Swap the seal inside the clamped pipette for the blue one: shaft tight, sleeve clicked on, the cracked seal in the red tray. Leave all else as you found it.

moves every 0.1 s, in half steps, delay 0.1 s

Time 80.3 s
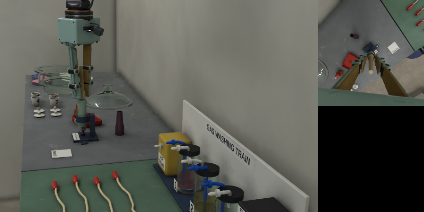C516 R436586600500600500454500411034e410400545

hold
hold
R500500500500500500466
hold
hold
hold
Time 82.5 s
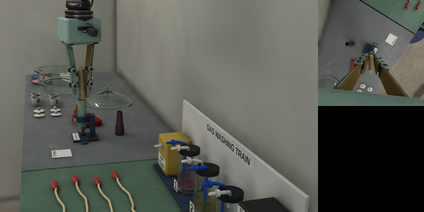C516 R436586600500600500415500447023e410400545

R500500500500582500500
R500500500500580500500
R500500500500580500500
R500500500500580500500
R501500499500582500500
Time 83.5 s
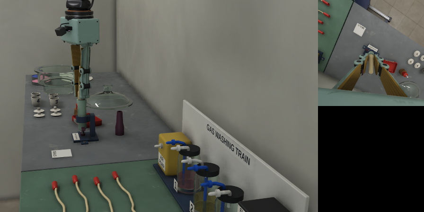C516 R437586600500600500444500583023e411400545

R500500500500582500500
R500500500500582500500
R500500500500580500500
R500500500500580500500
R500500500500580500500
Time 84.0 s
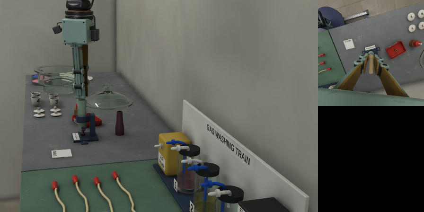C516 R437586600500600500518500598023e410400545

R500500500500580500500
R500500500501582501500
R500500500500582500500
R500500500500580500500
R500500500500580500500
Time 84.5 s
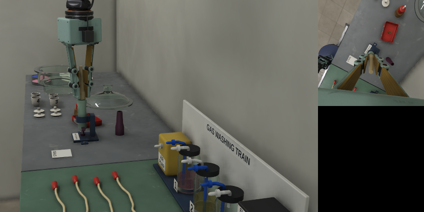C516 R436586600500600499582500558023e411401545

R500500500500580500500
R500500500501580499500
R500500500500570500500
R500500500500554500510
R500500500501532499500
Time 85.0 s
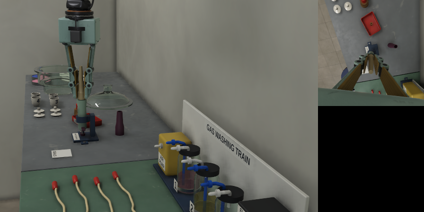C516 R436586600500600500599500488023e411400545

hold
hold
hold
R500500500500488500500
R500500500500470500500
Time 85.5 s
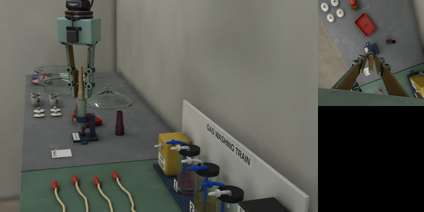C516 R436586600500600500597500474034e410400545

R499500501500448500500
R500500500500430500500
R500500500500422500500
R500500500500420500500
R500500500500420500500
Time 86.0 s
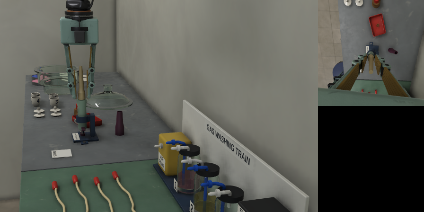C516 R436586600500600500597500525034e410400545

R500500500500420500500
R500500500500420500500
R500500500500420500500
R500500500499420499500
R500500500499420499500
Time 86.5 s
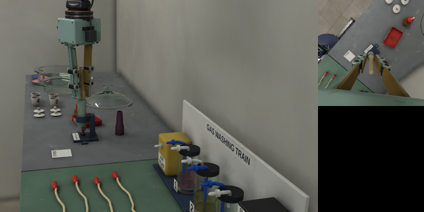C516 R436586600500600500553500585034e411400545

R500500500500420500500
R501500501500420500500
R500500500500420500500
R499500501500420500500
R500500500500420500500
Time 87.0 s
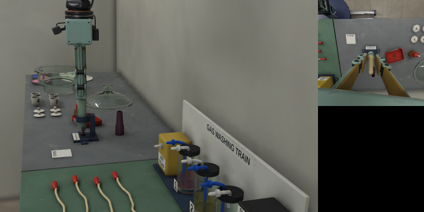C516 R436586600500600500479500598034e410400545

R500500500500420500500
R500500500500420500500
R500500500500422500500
R500500500500422500500
R500500500500420500500
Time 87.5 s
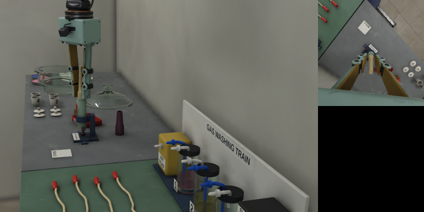C516 R436586600500600500417500556034e410400545

R500500500500420500500
R500500500500420500500
R500500500500420500500
R500500500500420500500
R500500500500420500500
